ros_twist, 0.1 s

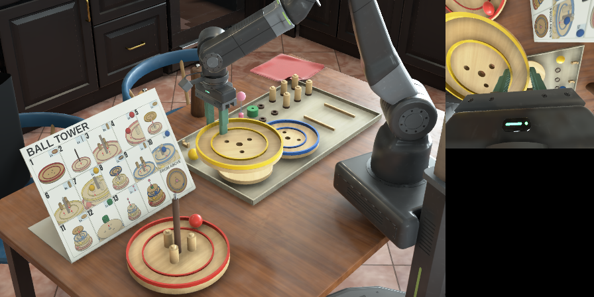R 317 401 221, -4 -1 -100, 97 23 -4, 42. Base. Camera -1066 1063 1152, 75 -37 -55, -44 -90 -1

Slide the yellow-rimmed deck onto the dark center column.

twist: {linear: {x: -0.064, y: 0.114, z: 0.031}, angular: {x: 0.02, y: 0.00, z: -0.21}}
gripper: {position: 0.031}
cmd_vel: {linear: {x: 0.000, y: 0.000}, angular: {z: 0.00}}
